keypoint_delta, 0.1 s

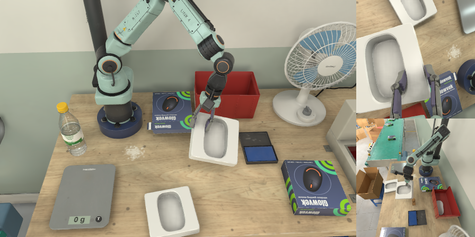R 68 615 596, -25 96 -15, -97 -25 5, 34. Camera 1714, 0 70 71, 100 0 0

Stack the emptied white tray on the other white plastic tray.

R445524456494488471558508465
